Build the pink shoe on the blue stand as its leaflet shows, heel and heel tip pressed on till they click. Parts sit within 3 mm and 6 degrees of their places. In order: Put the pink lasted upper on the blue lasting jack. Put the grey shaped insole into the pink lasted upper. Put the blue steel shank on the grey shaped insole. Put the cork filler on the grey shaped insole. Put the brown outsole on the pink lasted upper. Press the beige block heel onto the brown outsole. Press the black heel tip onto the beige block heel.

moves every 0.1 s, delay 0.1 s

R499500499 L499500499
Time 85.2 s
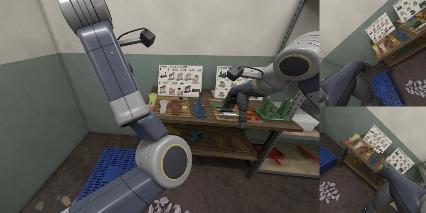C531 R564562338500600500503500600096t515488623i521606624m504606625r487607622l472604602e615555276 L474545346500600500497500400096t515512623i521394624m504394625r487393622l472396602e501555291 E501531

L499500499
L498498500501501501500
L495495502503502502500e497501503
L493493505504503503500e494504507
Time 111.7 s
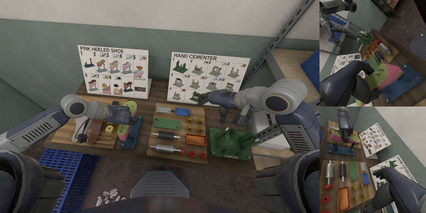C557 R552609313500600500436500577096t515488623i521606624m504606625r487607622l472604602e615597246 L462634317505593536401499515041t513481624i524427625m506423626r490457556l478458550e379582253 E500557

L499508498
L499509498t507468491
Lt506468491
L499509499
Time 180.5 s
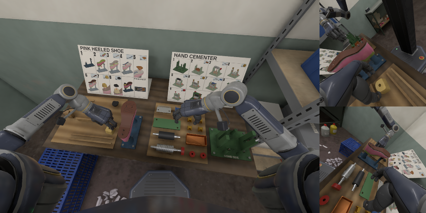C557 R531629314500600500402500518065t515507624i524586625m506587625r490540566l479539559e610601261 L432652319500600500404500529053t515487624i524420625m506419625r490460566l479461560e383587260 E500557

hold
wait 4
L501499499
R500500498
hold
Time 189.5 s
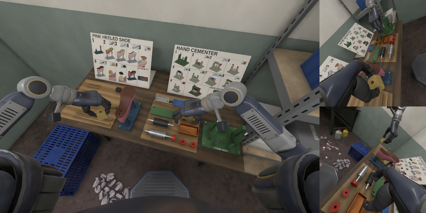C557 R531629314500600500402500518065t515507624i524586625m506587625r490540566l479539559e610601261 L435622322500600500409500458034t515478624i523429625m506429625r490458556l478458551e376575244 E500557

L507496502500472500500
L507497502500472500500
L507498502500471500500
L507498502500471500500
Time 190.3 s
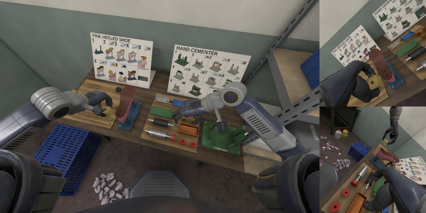C557 R531629314500600500402500518065t515507624i524586625m506587625r490540566l479539559e610601261 L441620324501600500474500403034t515478624i523429625m506429625r490458556l478458551e377578246 E500557

L507498503500471500500
L507499503500471500500
L507498502500471501500
L507498502500471501500e524510547
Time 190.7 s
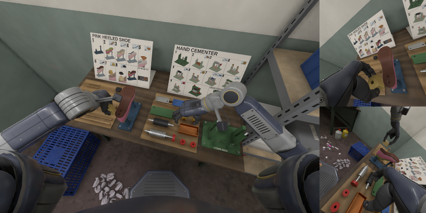C557 R531629314500600500402500518065t515507624i524586625m506587625r490540566l479539559e610601261 L444619326501600500524500403034t515478624i523429625m506429625r490458556l478458551e382586263 E500557

L507499502500471500500e523501545
L507500502500471500500e520488545
L507500502499472500500e516465548
L507499503499472500500e515445548
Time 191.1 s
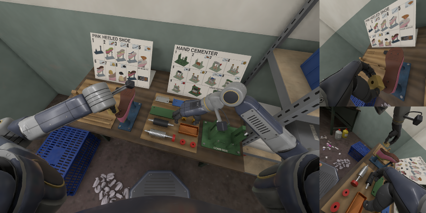C557 R531629314500600500402500518065t515507624i524586625m506587625r490540566l479539559e610601261 L447619327501600501564500423034t515478624i523429625m506429625r490458556l478458551e392586282 E500557

L507499503500471501500e520444543
L508500503500472500500e525456534
L508503503500476500500e523474524
L506505502500482500500e517487515
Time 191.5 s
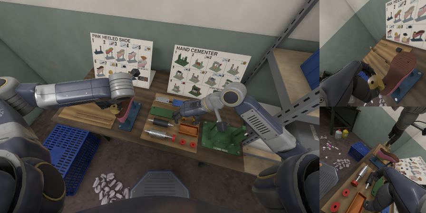C557 R531629314500600500402500518065t515507624i524586625m506587625r490540566l479539559e610601261 L450620328499600501588501452034t515478624i523429625m506429625r490458556l478458551e401564301 E500557

L503508500500489499500e511494508
L501509499e503495503
L499506499e501495501
L499503499500500500500e503493502
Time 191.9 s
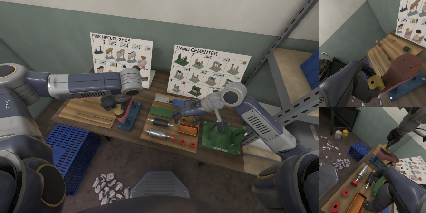C557 R531629313500600500402500518065t515507624i524586625m506587625r490540566l479539559e610601261 L452623329500600500597500474034t515478624i523429625m506429625r490458556l478458551e405560305 E500557

hold
hold
hold
hold
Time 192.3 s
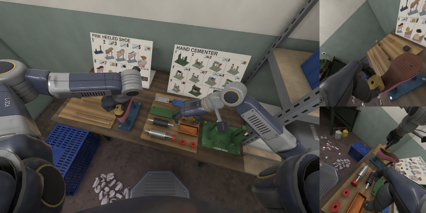C557 R531629313500600500402500518065t515507624i524586625m506587625r490540566l479539559e610601261 L452624330500600500597500474034t515478624i523429625m506429625r490458556l478458551e406558305 E500557

hold
L500500499500500501500e503498502
L500501499500499501500e504494503
L500502499e504490503
L499503499e503492502
L499505499e504494502
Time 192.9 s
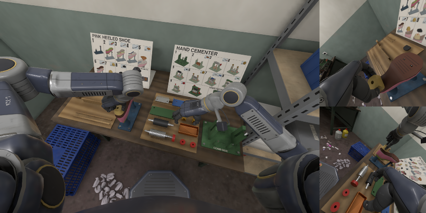C557 R531629313500600500402500518065t515507624i524586625m506587625r490540566l479539559e610601261 L452624330499600500597501475034t515478624i523429625m506429625r490458556l478458551e407556306 E500557

L500507499e505496503
L500507499e503495502
L500505499e504496502
L500502499e502497501
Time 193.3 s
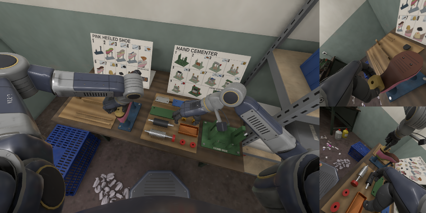C557 R531630313500600500402500518065t515507624i524586625m506587625r490540566l479539559e610601261 L452628330499600500597501475034t515478624i523429625m506429625r490458556l478458551e409554307 E500557

hold
hold
L500501499
L500504499
L500507499
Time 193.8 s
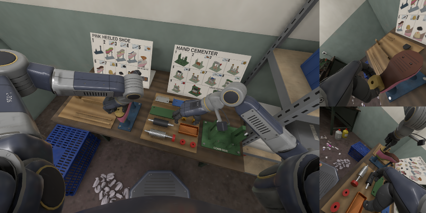C557 R531629313500600500402500518065t515507624i524586625m506587625r490540566l479539559e610601261 L452628330499600500597501475034t515478624i523429625m506429625r490458556l478458551e409553307 E500557

L500509499
L499512499
L499514499
L499514498
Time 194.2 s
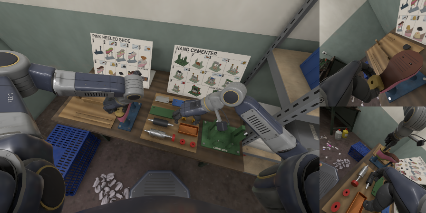C557 R531629314500600500402500518065t515507624i524586625m506587625r490540566l479539559e609601262 L452629331498600501597502475034t514478624i523429625m506429625r490458556l478458551e409553308 E500557

hold
L500513499
hold
hold
L500508498t502480495i499510498m500510497
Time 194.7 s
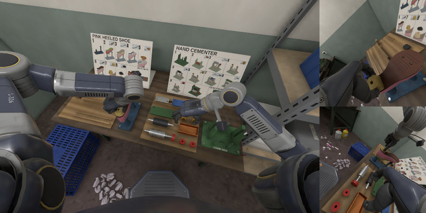C557 R531629314500600500402500518065t515507624i524586625m506587625r490540566l479539559e609601262 L452629331498600501597502475034t514479624i523429625m506429625r490458556l478458551e409554309 E500557

L500503498t501500500i500501500m500501500
L500502499t500502500i500499500m500499500
L500500498t500503500i500497500m500497500
L501492498t500503500i500496500m500496500e503486501
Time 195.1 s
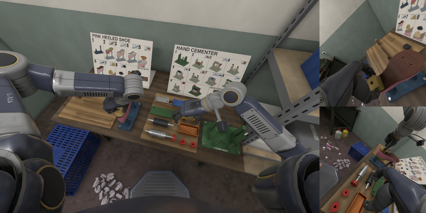C557 R531629314500600500402500518065t515507624i524586625m506587625r490540566l479539559e610601261 L452629330499600500597501475039t514481624i523428625m506427625r490458556l478458551e409553307 E500557

L499482500500501500500t500506500i500494500m500494500r500501502l500501501e504473500
L495476512500507501500t501504500i500496500m500496500r500503503l501503503e496471495
L489477526500514500500t501501500i500498500r500501506l500501504e491477490
L482486541500520500500r500500504l500501503e484482486
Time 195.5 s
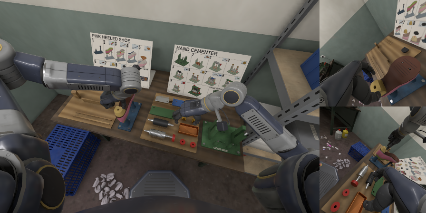C557 R531629313500600500402500518065t515507624i524586625m506587625r490540566l479539559e609601261 L450621334498600500595502468049t514486624i523422625m506422625r490460559l478460553e408545307 E500557

L478494552501526500500r500500503l500499504e480493484
L477499556501529500500r500500502
L477500555501529500500t500499500r500500502
L478500552501529500500r500500502l500500501e484504487
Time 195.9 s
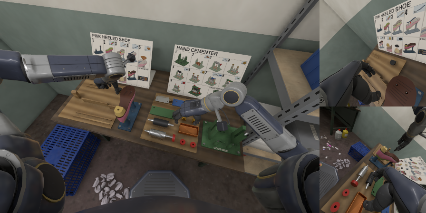C557 R531629314500600500402500518065t515507624i524586625m506587625r490540566l479539559e610601261 L443619354499600500578501438048t515485624i523422625m506422625r490460563l478460557e401540300 E500557

L479500550501530499500r500500502e488505490
L479502549501530499500r500500502l500501501e491508493
L480504547501530500500
L483512541501529500500
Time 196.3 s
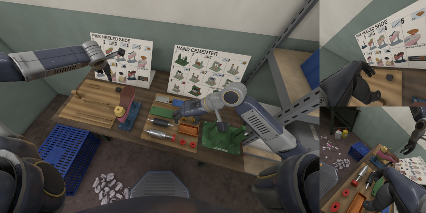C557 R531629313500600500402500518065t515507624i524586625m506587625r490540566l479539559e610601261 L432619379499600500538501408048t515485624i523422625m506422625r490460565l478460558e396542296 E500557

L486522533501528499500l501500501
L491535521502527499500
L495547511502525500500e503544502
L498549504501520500500l500501500e506542500
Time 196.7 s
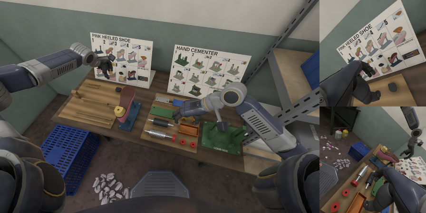C557 R531629313500600500402500518065t515507624i524586625m506587625r490540566l479539559e610601261 L427631392500600501497501400048t515485624i523422625m506422625r490460566l479460559e395555296 E500557

L501544500501515499500e508539500
L502532498501509500500
L501519498501505500500
L501509498
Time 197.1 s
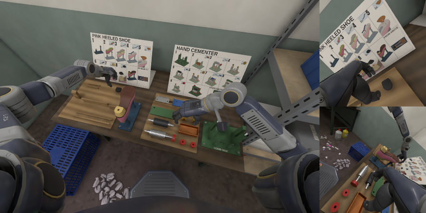C557 R531629313500600500402500518065t515507624i524586625m506587625r490540566l479539559e610601261 L427648393501600502477502403048t515485624i523422625m506422625r490460566l479461559e397571296 E500557

L501505498500500500500
hold
hold
hold
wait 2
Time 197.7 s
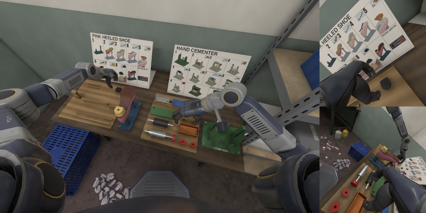C557 R531629313500600500402500518065t515507624i524586625m506587625r490540566l479539559e610601261 L427650393501600502477502403048t515485624i523422625m506422625r490460566l479461559e398574296 E500557

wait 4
L504502497t500495500i500505500m500504500
L508507495
L509513495m500504500
L509517496501501500500t501492499i500503500m500503500r500500499
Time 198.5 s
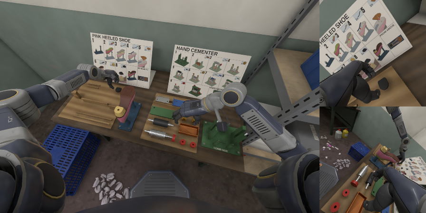C557 R531629313500600500402500518065t515507624i524586625m506587625r490540566l479539559e610601261 L429652392501600502477502403040t515481624i523426625m506425625r490460566l479461559e398574296 E500557

L505518497t500499500i501500500m501501500r500500501
L501516498t501493499i500504500m500503500r500500499l500499499
L500511498t500503500i500499500m500499500r500500501l500499500
L501507498l500500501e504502503
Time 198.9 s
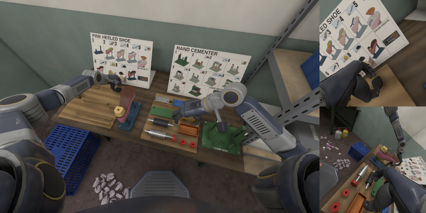C557 R531629313500600500402500518065t515507624i524586625m506587625r490540566l479539559e610601261 L431660391501600503476503403032t515475624i524429625m506428625r490460565l478461559e401579296 E500557

L500503499e503500503
hold
L501500499
hold
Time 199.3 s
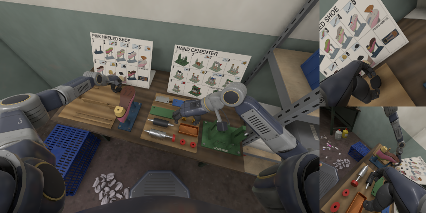C557 R531629313500600500402500518065t515507624i524586625m506587625r490540566l479539559e610601261 L431662391501600503476503403038t515479624i523427625m506426625r490460566l478461560e401579296 E500557

hold
hold
Lt500493500i500508500m500507500
Lt500499500i500501500m500500501
Lt500495500i500502500m500502500r500500498l501500498
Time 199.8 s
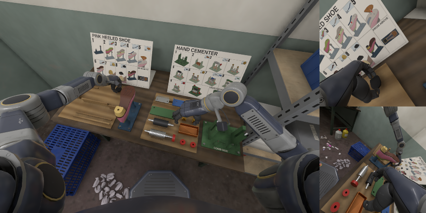C557 R531629313500600500402500518065t515507624i524586625m506587625r490540566l479539559e610601261 L431662391501600503476503403031t515476624i524431625m506429625r490460566l478461560e401580297 E500557

Li500505500m500505500r500500499l501500500
Li500505500m500505500
Lt500502500i500505500m500501500r500500501
Lt500499500i500501500m500501500
